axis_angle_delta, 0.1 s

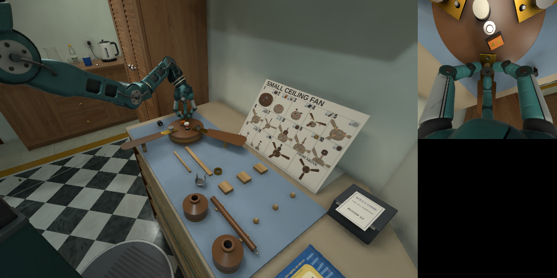R 625 -51 90, 0 1 -100, -5 100 1, 25, tips 0 -21 151, 17 10 151, -18 10 151. Base. Camera -99 -572 566, 72 39 -58, 46 -89 -2

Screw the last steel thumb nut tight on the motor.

position: -0.1 0.0 0.0; rotation: 0.01 -0.02 1.00 25.0; gripper: 2.7; thumb: 0.0 -0.1 0.1; index: 0.1 0.1 0.0; middle: 0.0 0.0 0.0
base: 0.0 0.0 0.0
